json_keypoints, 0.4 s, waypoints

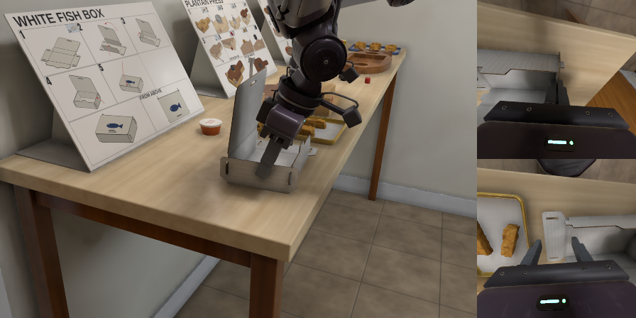R 382 -178 35, 14 5 -99, 7 100 6, 60. L 412 14 38, 34 -2 -94, 14 99 3, 1. Base. Camera 337 664 342, 16 -90 -40, -98 -19 2
{"right": {"points": [364.6, -183.6, 153.6, 378.7, -217.7, 32.5, 384.6, -137.8, 37.3]}, "left": {"points": [370.3, 16.2, 151.0, 413.1, 24.2, 38.6, 410.1, 3.0, 38.0]}, "base": [0.0, 0.0, 0.000]}

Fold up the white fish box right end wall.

{"right": {"points": [381.4, -182.0, 131.2, 376.7, -216.5, 9.5, 387.7, -137.1, 13.0]}, "left": {"points": [370.8, 15.5, 149.2, 413.5, 23.9, 37.0, 410.8, 4.1, 36.2]}}
